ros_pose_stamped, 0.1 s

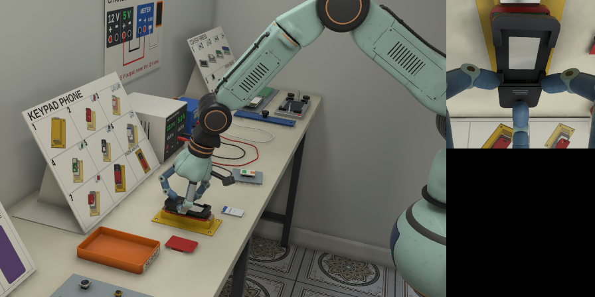R 555 194 45, 27 4 -96, 35 93 13, 38, tips 0 -32 133, 24 19 133, -16 9 129. Base. Camera 17 1185 654, 37 -85 -38, -90 -44 9
pose: {position: {x: 0.5550, y: 0.1943, z: 0.0447}, orientation: {x: 0.186, y: 0.973, z: 0.043, w: 0.129}}
gripper: {position: 0.0378}
thumb: {thumb_x: 0.0000, thumb_y: -0.0321, thumb_z: 0.1335}
index: {index_x: 0.0242, index_y: 0.0185, index_z: 0.1332}
middle: {middle_x: -0.0157, middle_y: 0.0091, middle_z: 0.1286}
base: {forward: 0.0000, left: 0.0000, turn_left: 0.000}

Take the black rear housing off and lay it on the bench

pose: {position: {x: 0.5551, y: 0.1943, z: 0.0509}, orientation: {x: 0.186, y: 0.973, z: 0.043, w: 0.129}}
gripper: {position: 0.0247}
thumb: {thumb_x: 0.0000, thumb_y: -0.0261, thumb_z: 0.1311}
index: {index_x: 0.0195, index_y: 0.0077, index_z: 0.1289}
middle: {middle_x: -0.0179, middle_y: 0.0106, middle_z: 0.1292}
base: {forward: -0.0001, left: 0.0000, turn_left: 0.000}
